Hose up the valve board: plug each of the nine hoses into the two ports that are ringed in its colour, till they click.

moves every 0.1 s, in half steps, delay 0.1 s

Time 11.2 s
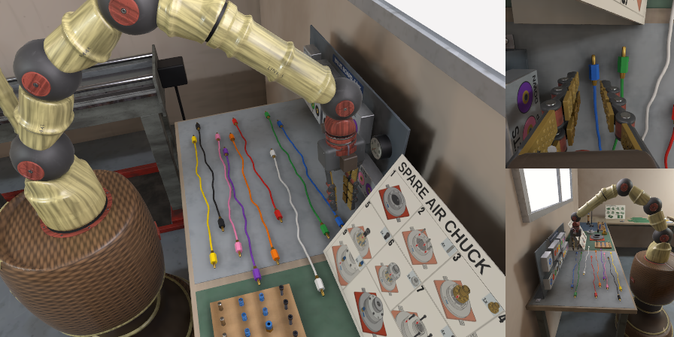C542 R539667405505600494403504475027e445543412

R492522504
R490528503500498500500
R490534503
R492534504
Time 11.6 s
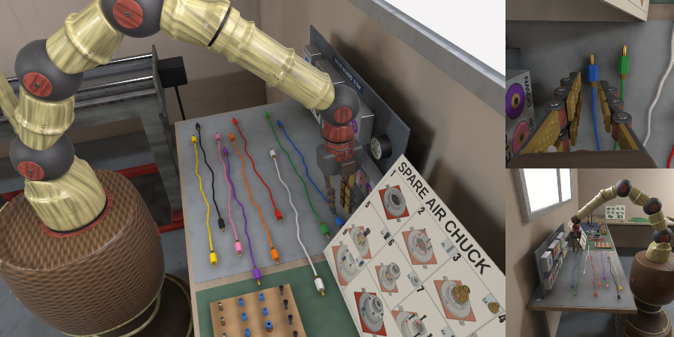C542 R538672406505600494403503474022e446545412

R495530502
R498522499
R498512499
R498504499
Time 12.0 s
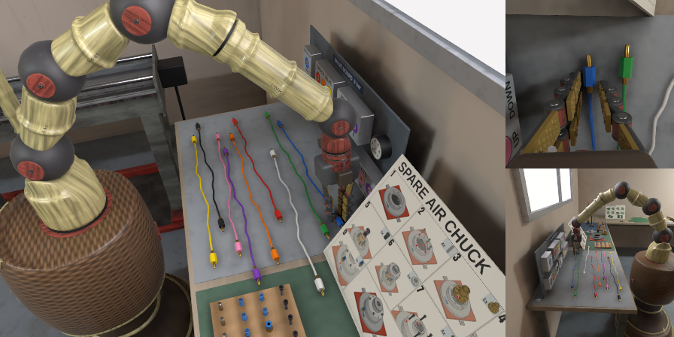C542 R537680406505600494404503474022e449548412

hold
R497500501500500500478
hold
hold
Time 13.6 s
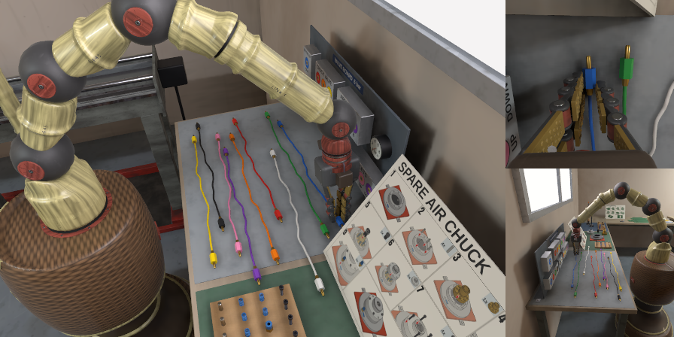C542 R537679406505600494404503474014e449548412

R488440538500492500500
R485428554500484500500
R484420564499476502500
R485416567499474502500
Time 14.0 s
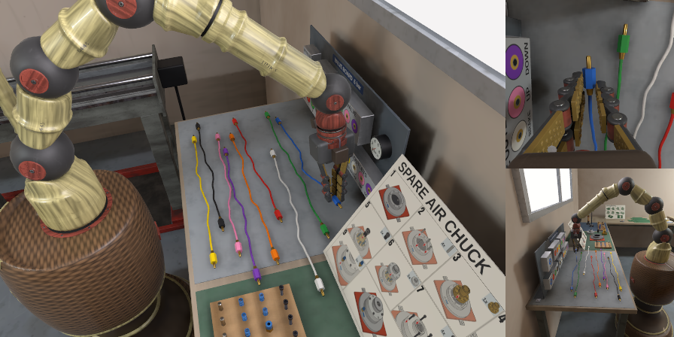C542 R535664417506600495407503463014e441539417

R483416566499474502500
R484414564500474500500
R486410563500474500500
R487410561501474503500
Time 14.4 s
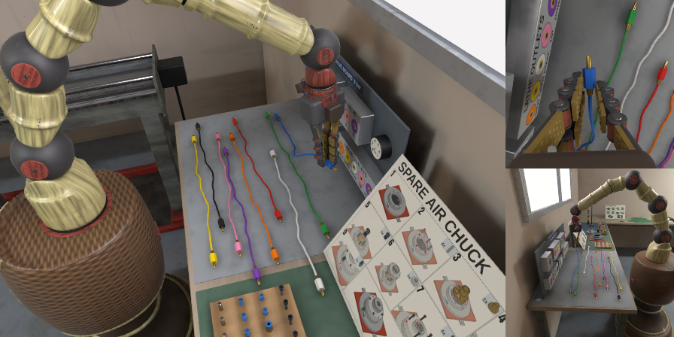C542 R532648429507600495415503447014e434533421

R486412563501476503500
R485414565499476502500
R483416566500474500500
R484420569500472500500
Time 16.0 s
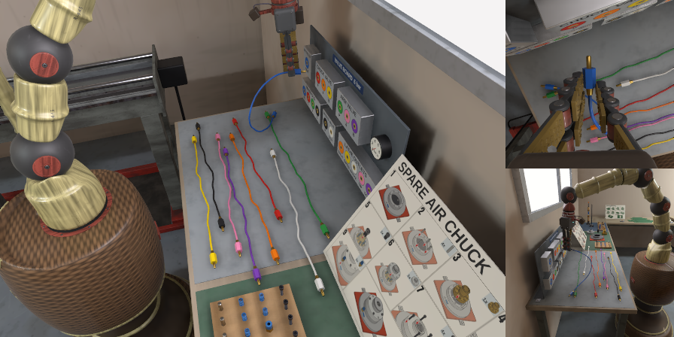C542 R518625500507600500496500400014e424530447

R489522591501466498500
R494510583503474499500
R499504568502482501500
R506504538
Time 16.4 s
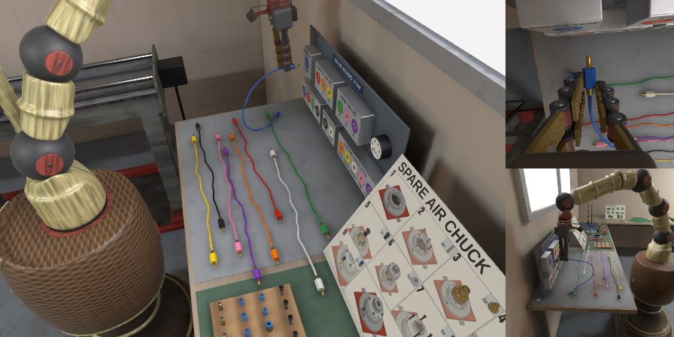C542 R516631521507600501520499402014e428537459

R510508514
R506502500503500499500
R501496498
hold
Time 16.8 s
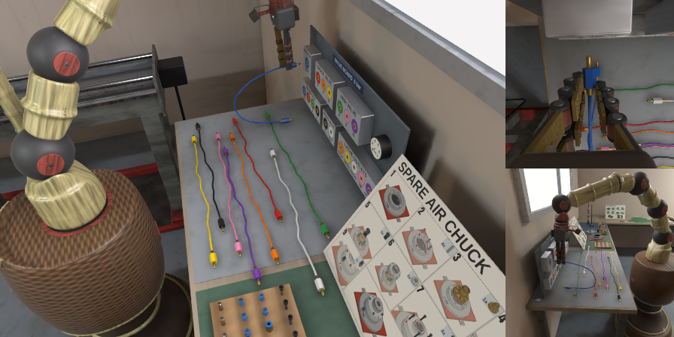C542 R517632523508600502520500402014e429539460

hold
hold
hold
R500496494
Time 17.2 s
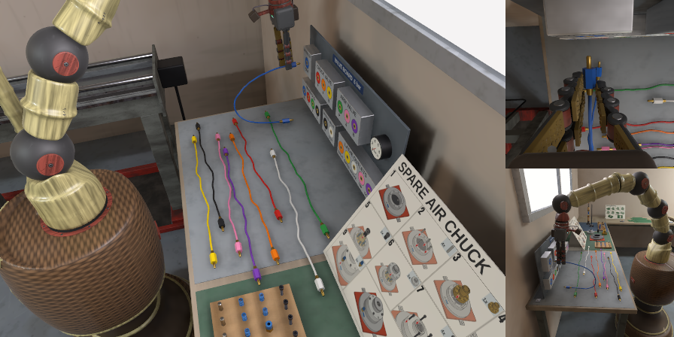C542 R517632524508600502520500402014e429539460

hold
R500496494
hold
hold
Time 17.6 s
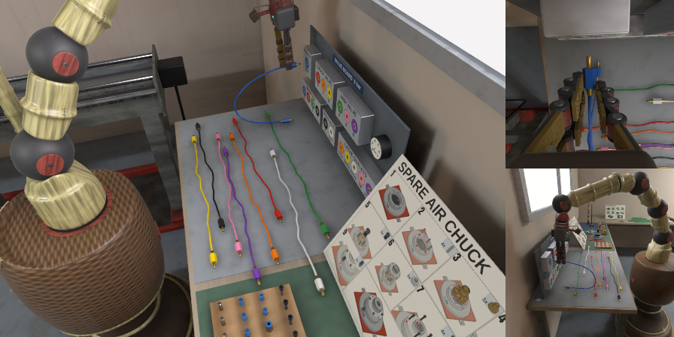C542 R518632523508600502520500402014e429539460

hold
R510498501496498499500
R520498503492498499500
R520498503490498499500
R514496503492500499500
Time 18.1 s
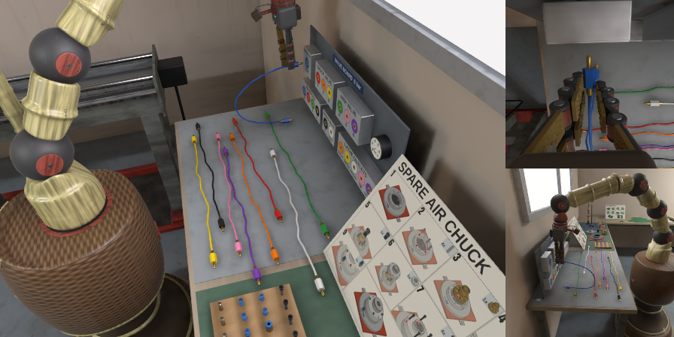C542 R520632524508600499521497402014e432542462

R506494500494500498500
R505494498
R503496497
R501500496
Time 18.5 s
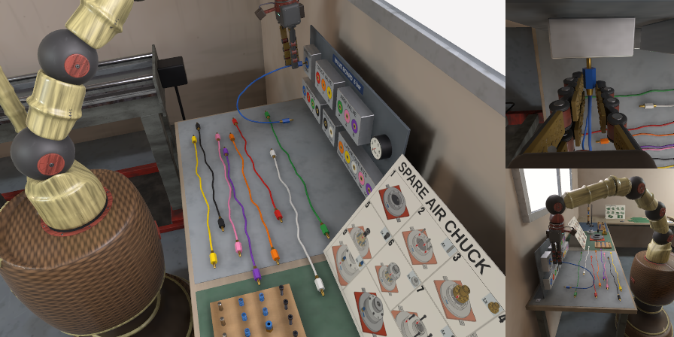C542 R522632525509599494522493403014e433544464

R501502496
R503500497
R507496498
R513494500501500498500
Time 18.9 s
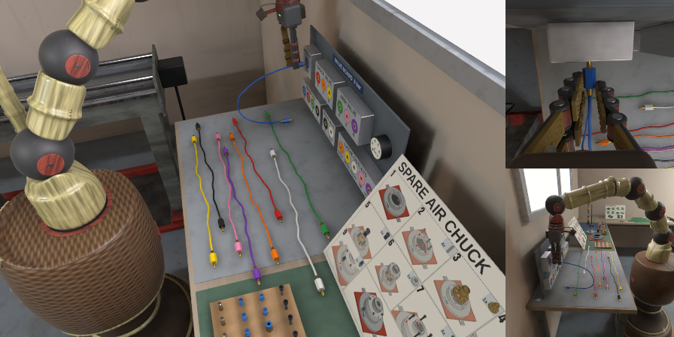C542 R523633524509599494522493403014e434545465

R519494500503500497500
R523492502506500496500
R522490499508500494500
R523490500513498494500
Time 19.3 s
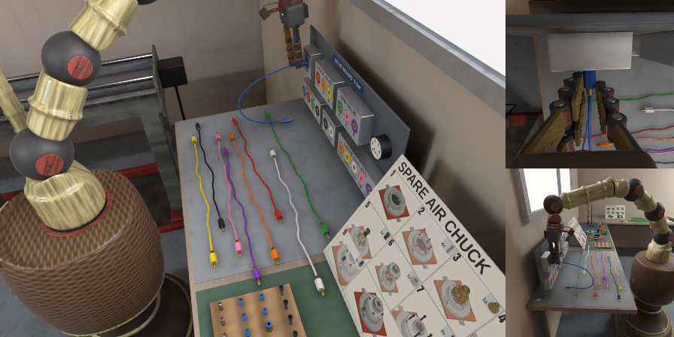C542 R525632525508600496521494403014e436547465

R525490501513498494500
R523488500513500494500
R522490499513502494500
R520490498513502494500
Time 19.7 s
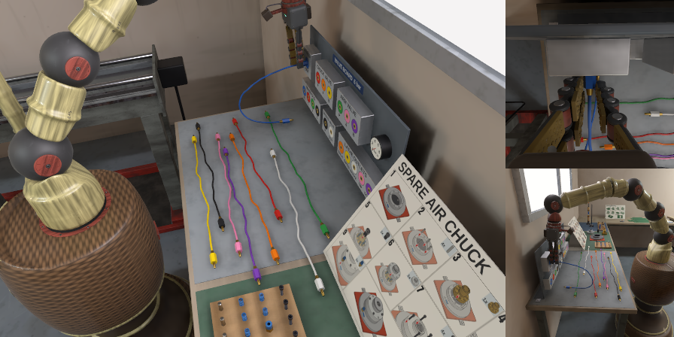C542 R526632525507600504522502403014e437546462

R511492498510502495500
R503494499505502498500
R497496497501502498500
R492498497500502500500
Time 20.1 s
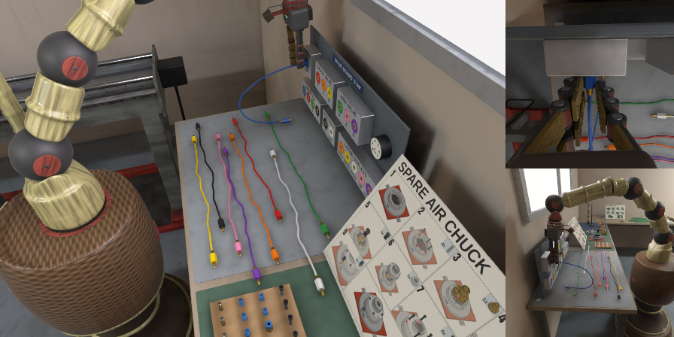C542 R526632525506600508522507403014e437545461

hold
R495498496
R498498495500500500500
hold
hold
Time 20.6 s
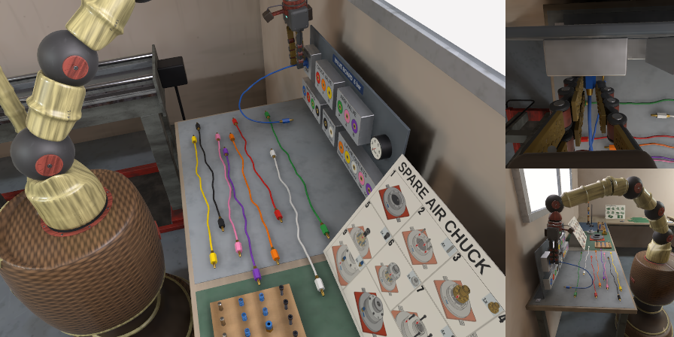C542 R526632525506599508522507403014e436544460

R495498496500500500513
hold
hold
hold
R497496497
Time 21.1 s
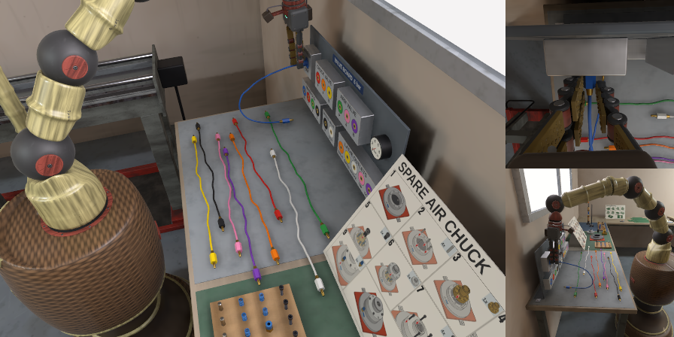C542 R526633525506599508522507403016e436544460

hold
hold
hold
R495490496
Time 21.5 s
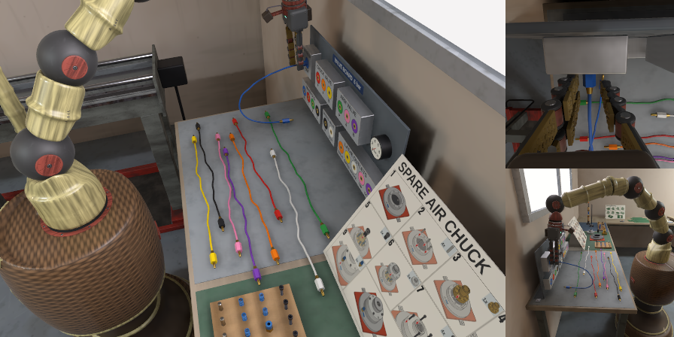C542 R526633525506599508522507403027e436544460

R487482493
R471468487
R450454478
R435448468
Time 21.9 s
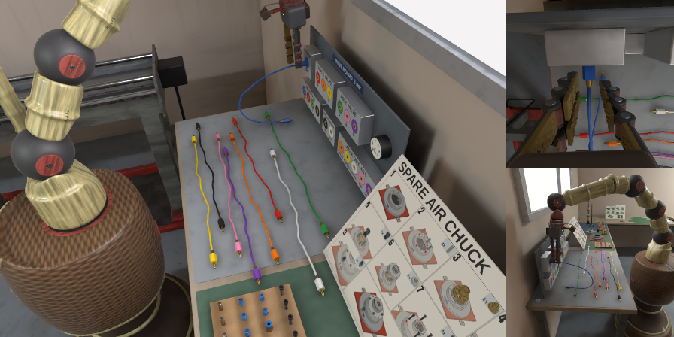C542 R523630523506599508522507403027e433541459

R423458460500502500500
R425484461501504498500
R436514465502506494500
R456546476503510492500
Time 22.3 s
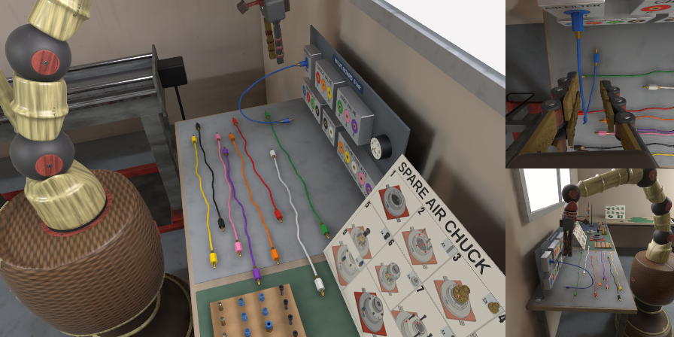C542 R508622516508599509520507402027e419528450

R476574485504514489500
R496594494504512489500
R506600502503508492500
R514600507501506496500
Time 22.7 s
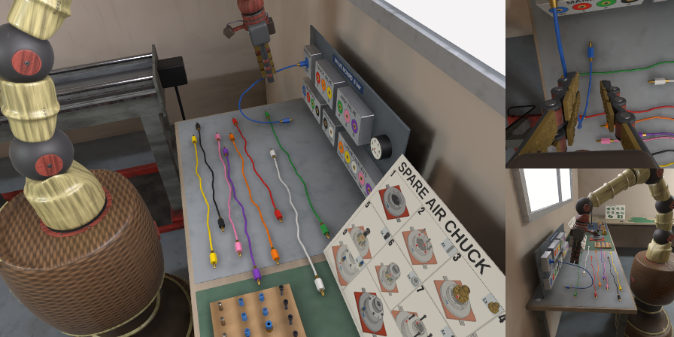C542 R502640513517598511512509401027e415528449

R518598509
R516594508
R514586507
R513568507
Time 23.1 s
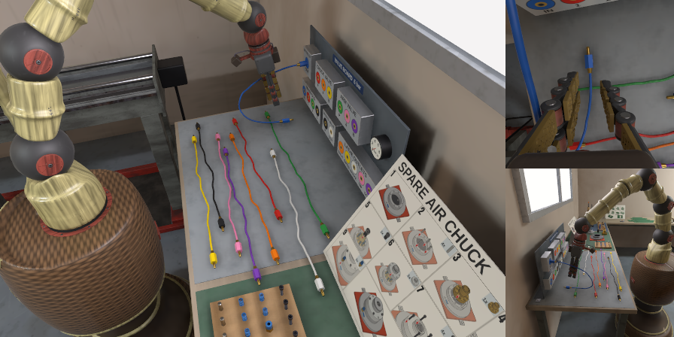C542 R506662515518598510510508401027e424537456

R509544503
R504522499
hold
hold
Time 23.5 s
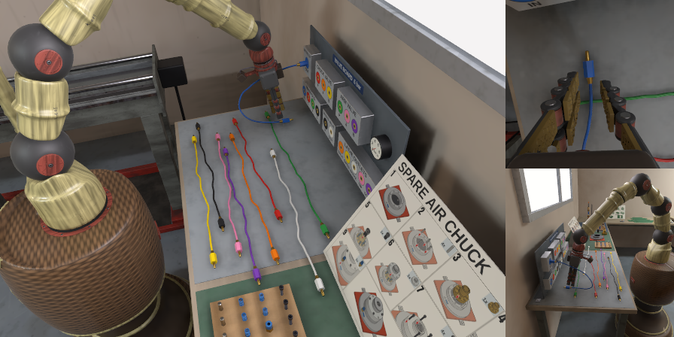C542 R508671516518598510510509401027e427541458

hold
hold
R502508501500492500495
R506520502500486500500
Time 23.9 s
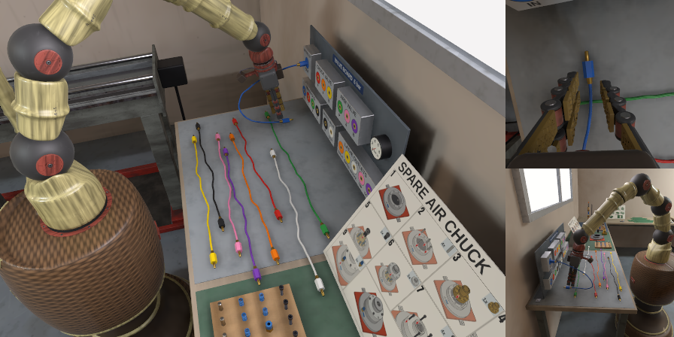C542 R508671516518598511511509401027e427541458

R506532502500490500500
R506534502
R504524501
R503514499
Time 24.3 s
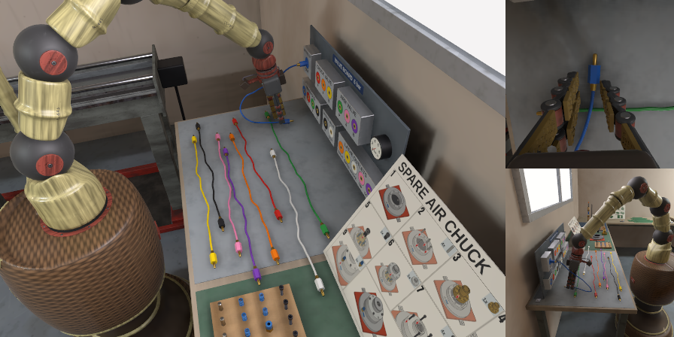C542 R509678517517598511517509402025e430545460

hold
hold
R498498499500500500478
hold
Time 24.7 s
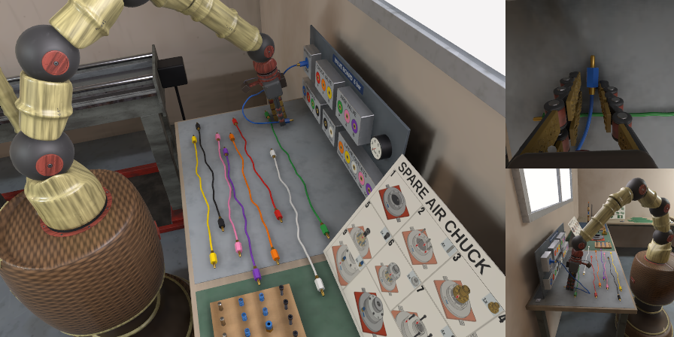C542 R510680517517598511517509402022e431546460

hold
hold
hold
hold
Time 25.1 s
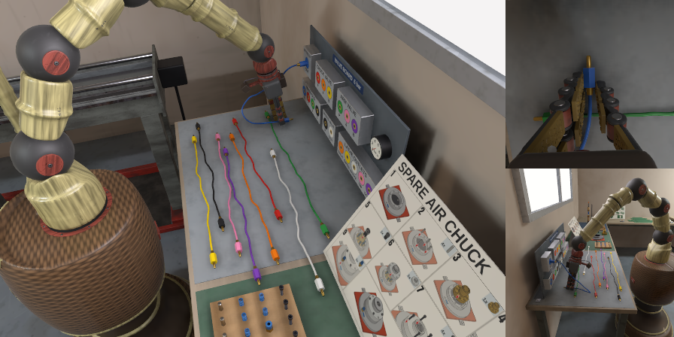C542 R509680517517598511517509402013e431546460

hold
hold
hold
hold
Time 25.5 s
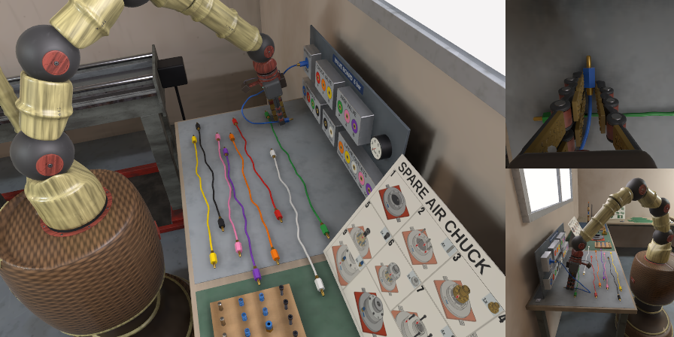C542 R509680517517598511517509402012e431546460

R498486495
R496474494
R495456496496500499500
R494446500491500497500
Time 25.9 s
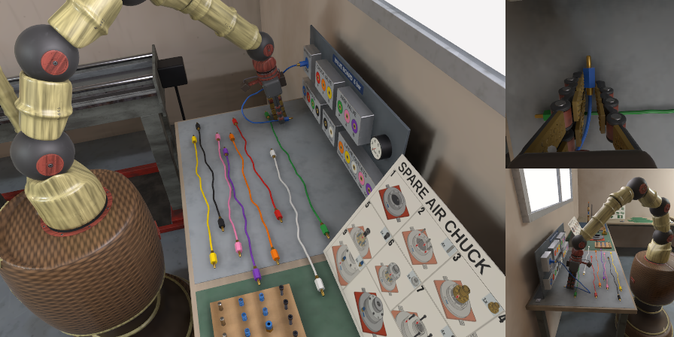C542 R509678517517598512517509402012e430544459

R497438514480498495500
R503438527472496494500
R514446539469496491500
R522456546469496491500
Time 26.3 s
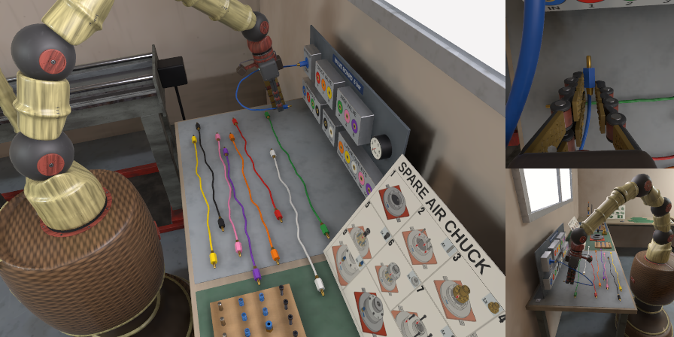C542 R509666520521598499519495402012e426542463

R524472545475498493500
R527486537481498493500
R525500519
R520506505497498497500
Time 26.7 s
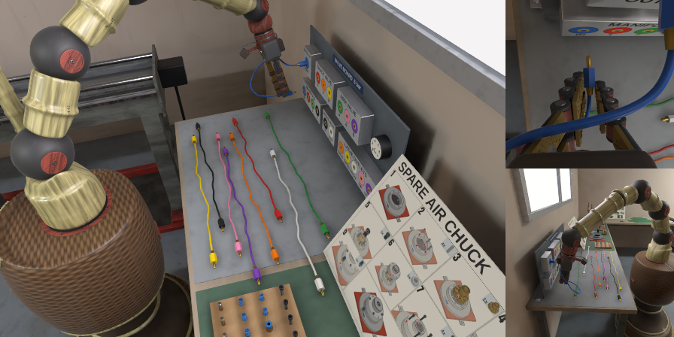C542 R514660529526595481520476405012e428550474

hold
R501498498
hold
hold
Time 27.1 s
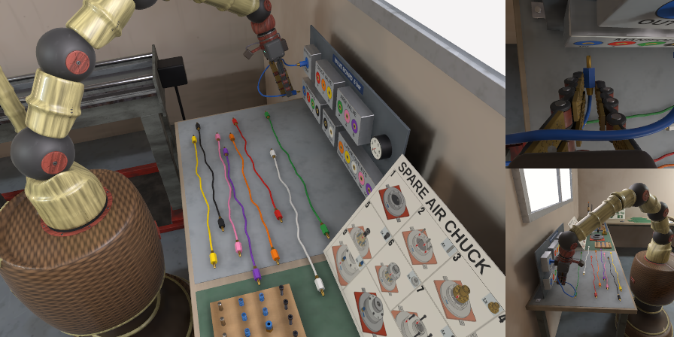C542 R517661530528594480520474406012e429552475

hold
hold
hold
R507496498496502501500
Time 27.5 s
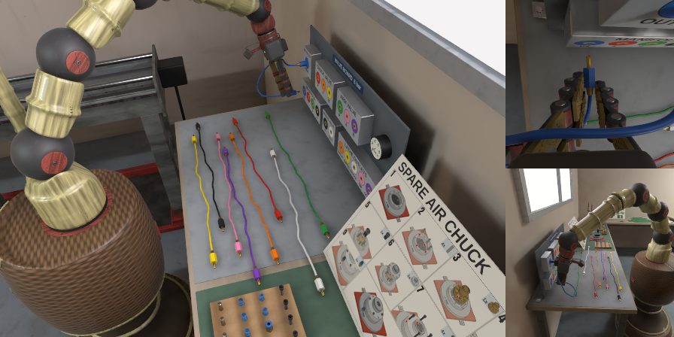C542 R517661530528594480520474406012e430552476

R513496498491502501500
R515498501490500499500
R510496501491500497500
R509494499
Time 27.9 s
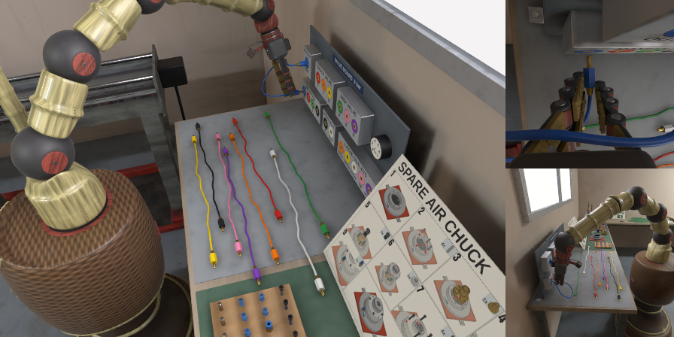C542 R520662531528592474519468407012e432557479

R509494499
R513494500
R515494501
R518492502503498497500
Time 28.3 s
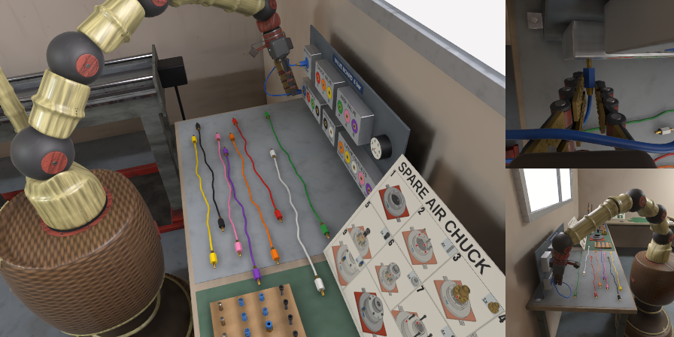C542 R522661531527592473519467408012e433559480

R525490502506498496500
R527488503508498494500
R527486503513496494500
R528486504515496495500
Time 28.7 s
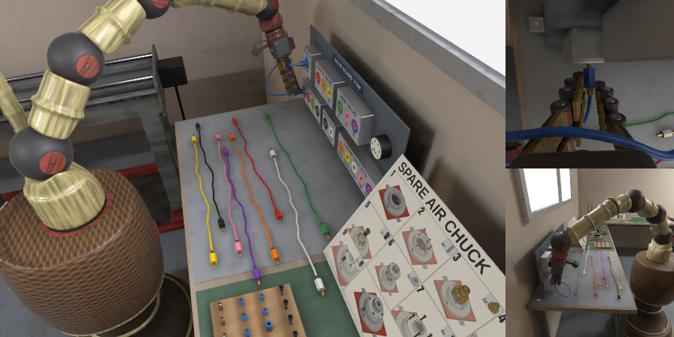C542 R523661532527593477520471406012e434559479

R531484503515498495500
R530484504515498493500
R528486504515498493500
R521488501510498495500
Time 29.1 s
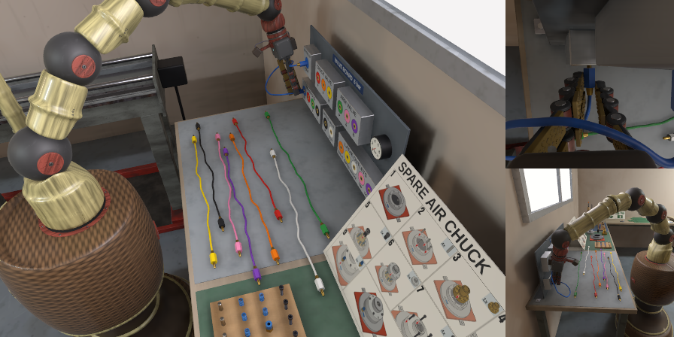C542 R524661532526595483520478405012e435558477

R507492498505498498500
R501496496503500499500
R496498494502500501500
R498498495
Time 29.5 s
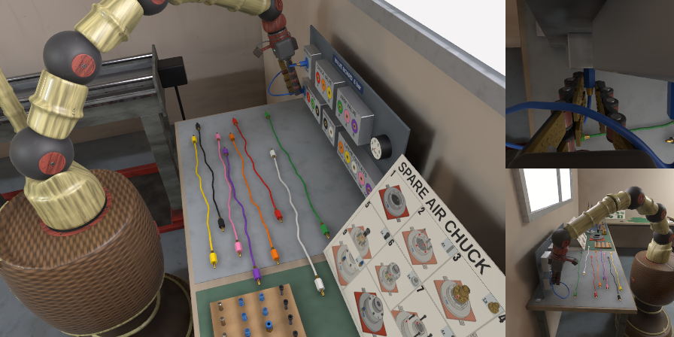C542 R524661532525596485520480404012e435556475

R500496494
hold
hold
R497494497500500500500
hold
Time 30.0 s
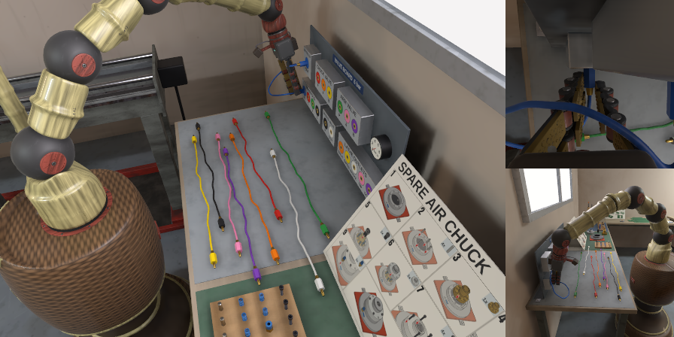C542 R524661532525596485520480404012e434555475

hold
hold
R497496497500500500500
hold
hold
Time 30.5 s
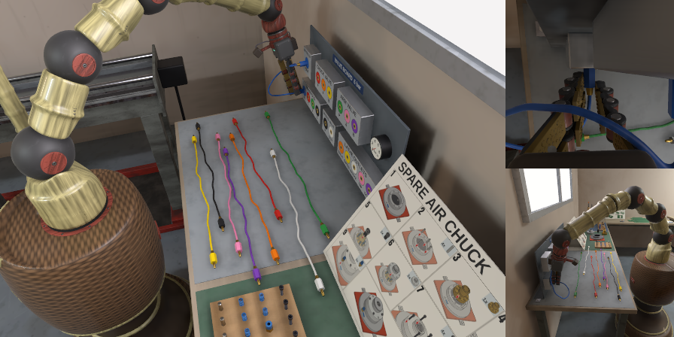C542 R524661532526595485520479404012e434555475

hold
R497496497502500501514
hold
hold
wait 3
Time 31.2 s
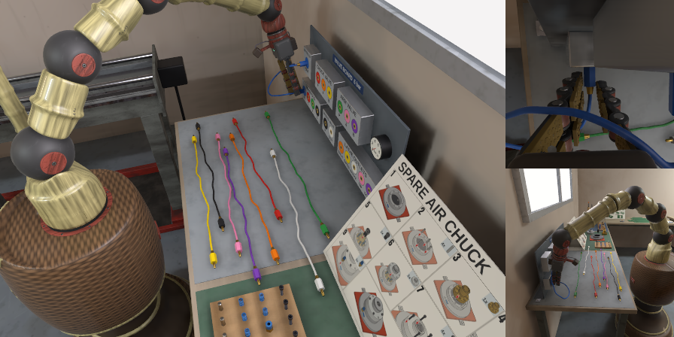C542 R524661532526595485520479404020e434555475

hold
hold
R497492497
R491486497504500501500
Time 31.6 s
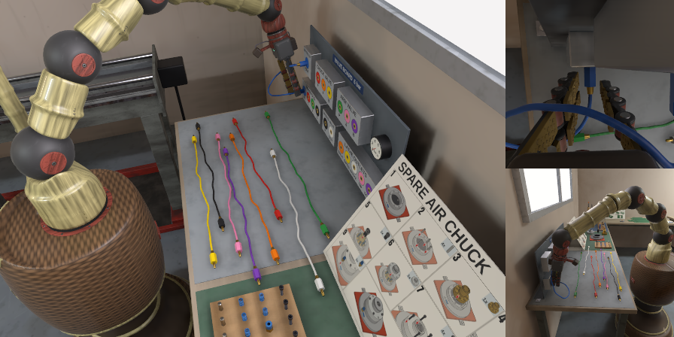C542 R524661532526595485520479404026e434555475

R480476495504498501500
R467464492504492501500
R458458492504484501500
R458460492506474502500
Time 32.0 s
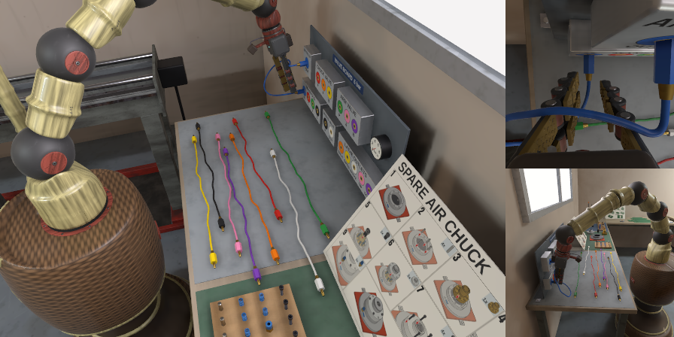C542 R519656531526596488524481405026e431550473

R463468491506466502500
R467476490505464504500
R472476490505464504500
R471476487505464504500
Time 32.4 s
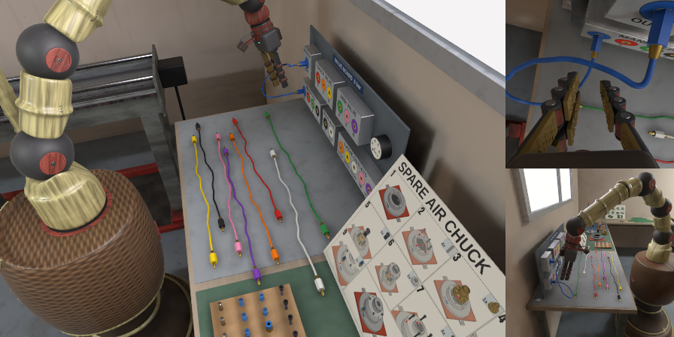C542 R511650529526597498547485413026e423540466

R469478487504464506500
R467480486504464506500
R467482486504464506500
R467484484502464505500
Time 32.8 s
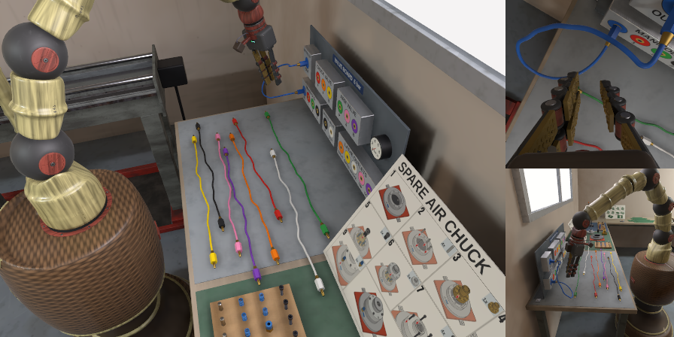C542 R505646527522597508570490429026e418534459

R467484484502464505500
R467486484504464506500
R466488483502464507500
R464490483502464507500
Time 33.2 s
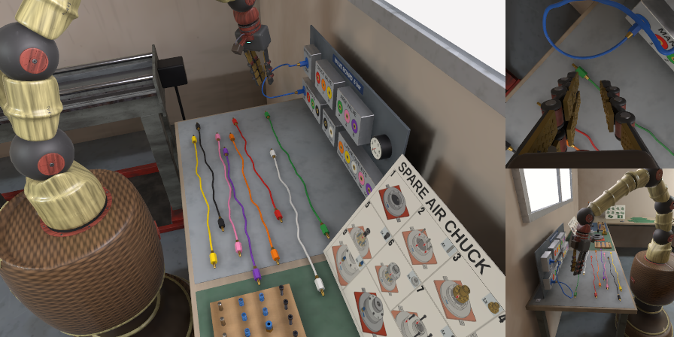C542 R498644524515598516586495450026e415529453

R464494483502464507500
R466496482502462507500
R466500482500462506500
R466504483500464506500
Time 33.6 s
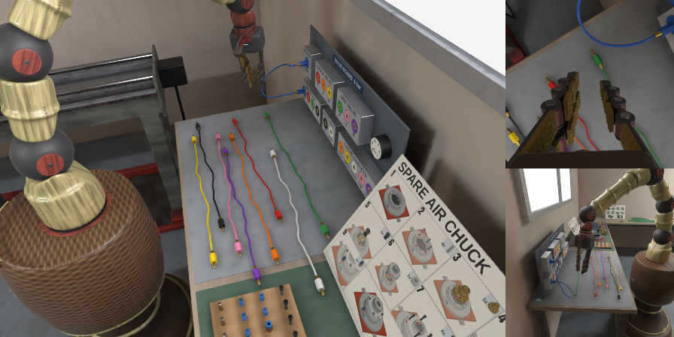C542 R490643520505598520597500476026e413527449

R466510483500464506500
R467514484500464506500
R469516487500464506500
R468522489497464508500
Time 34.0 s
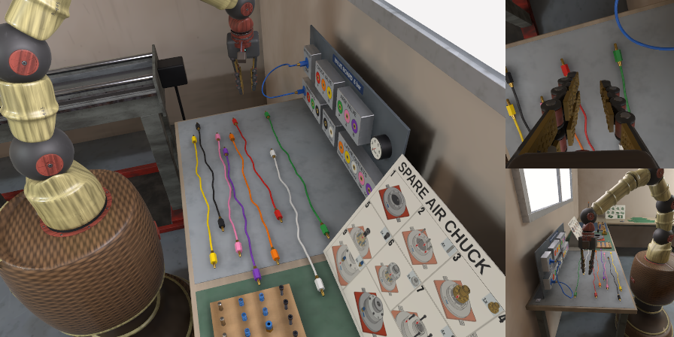C542 R482647517494598520600505506026e413527448

R468532489498466506500
R465548492498474506500
R466564494499482504500
R470576500
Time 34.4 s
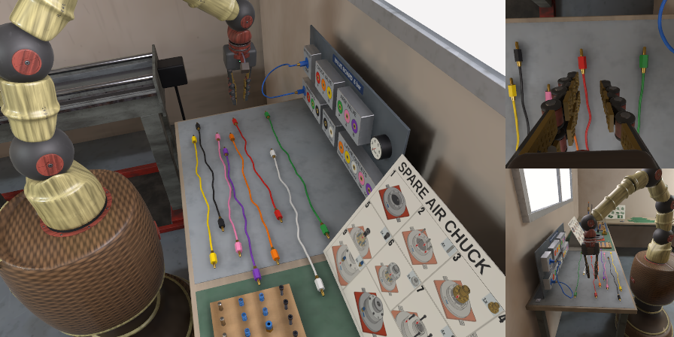C542 R475658516487598516596509526026e415531451

R477576505
R485556505
R493532502
R496510499
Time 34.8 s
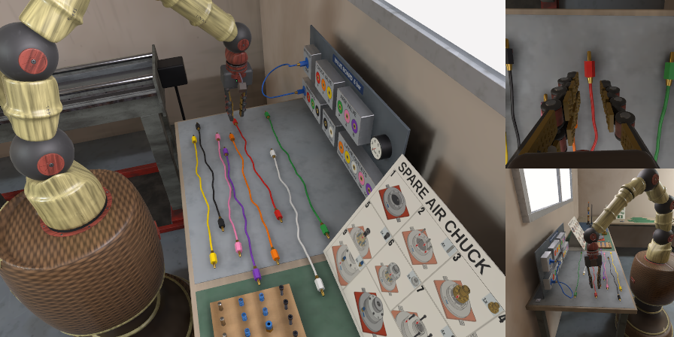C542 R472670517486598516596509527026e418535455

hold
hold
hold
R498508499500500500495
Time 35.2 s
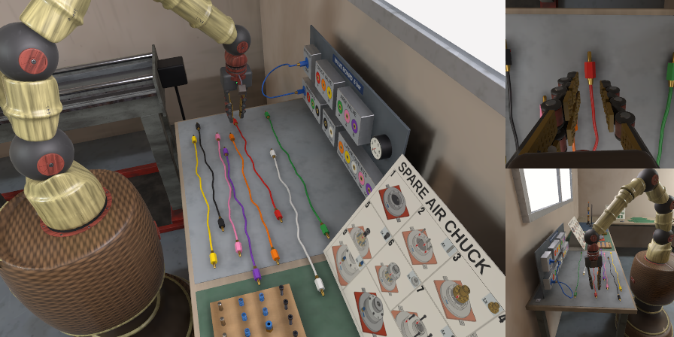C542 R472671517486598516596509527026e419535455

R497520501
R495530502
R494534504
R497526503
